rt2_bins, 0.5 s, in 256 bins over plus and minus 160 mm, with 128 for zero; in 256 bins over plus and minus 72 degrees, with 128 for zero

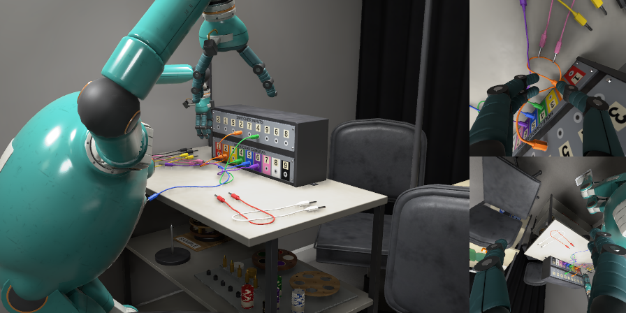R 280 -402 392, 25 25 -94, -83 55 -7, 126, tips 0 -75 146, 12 74 147, -12 74 147. L 469 521 134, 11 10 -99, 60 79 15, 26, tips 0 22 146, 12 -21 147, -12 -21 147. Base. Camera -17 -1315 490, 30 92 -23, 95 -31 0

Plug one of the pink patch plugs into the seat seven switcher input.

0 128 128 128 128 128 128 0 128 128 128 128 128 128 128 128 128 112 182 80 118 136 102 203 128 128 128 128 128 128 128 128 128 128 128 128
